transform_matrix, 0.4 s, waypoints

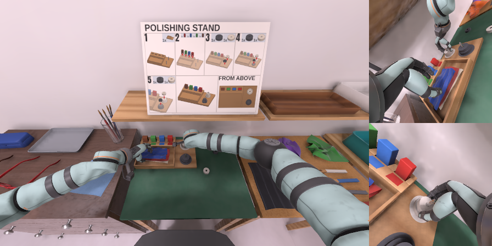R 591 -6 42, 5 9 -99, 100 0 5, 35, tips 13 13 105, 18 61 105, 3 61 105. L 458 181 118, 22 -13 -97, -84 48 -26, 36, tips 13 -15 105, 18 -63 105, 3 -64 105. Base. Head 0 37. Camera 141 1 642, 72 0 -69, 0 -100 0
right matrix: -0.006 0.999 0.048 0.591 0.996 0.002 0.089 -0.006 0.089 0.049 -0.995 0.042; gripper: 0.035; thumb: 0.013 0.013 0.105; index: 0.018 0.061 0.105; middle: 0.003 0.061 0.105
left matrix: -0.494 -0.841 0.222 0.458 -0.870 0.476 -0.131 0.181 0.005 -0.257 -0.966 0.118; gripper: 0.036; thumb: 0.013 -0.015 0.105; index: 0.018 -0.063 0.105; middle: 0.003 -0.064 0.105
base: 0.000 0.000 0.000
head: -0.002 0.650

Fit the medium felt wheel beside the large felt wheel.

right matrix: -0.006 0.999 0.049 0.591 0.996 0.002 0.089 -0.006 0.089 0.049 -0.995 0.042; gripper: 0.037; thumb: 0.012 0.012 0.105; index: 0.018 0.063 0.105; middle: 0.003 0.062 0.105
left thumb: 0.013 -0.014 0.105; index: 0.018 -0.064 0.105
